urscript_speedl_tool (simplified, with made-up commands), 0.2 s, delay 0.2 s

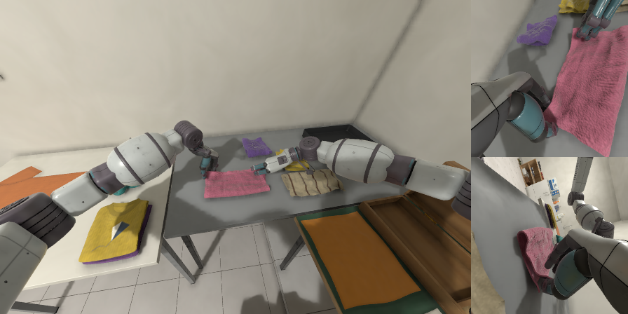R 119 574 538, -53 74 42, -79 -26 -55, 24, tips 21 36 153, 30 80 154, 6 80 154. L -137 576 516, -17 95 -26, -51 -31 -81, 25, tips 21 -36 153, 30 -81 155, 6 -81 154. Base. Head -10 42. Camera 1414, 0 67 74, 100 0 0

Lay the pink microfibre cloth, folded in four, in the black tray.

right: speedl(in_tool([-0.028, -0.062, -0.065, 0.05, 0.19, 0.00]), a=5)
right: rq_move(205)
right: set_thumb([0.000, 0.000, 0.000])
right: set_index([0.000, 0.000, 0.000])
right: set_middle([0.000, 0.000, 0.000])
left: speedl(in_tool([-0.097, 0.023, -0.037, 0.18, -0.02, 0.01]), a=5)
left: rq_move(203)
left: set_thumb([0.000, 0.000, 0.000])
left: set_index([0.000, 0.000, 0.000])
left: set_middle([0.000, 0.000, 0.000])
set_base([0.000, 0.000, 0.00])
set_head([0.00, 0.00])
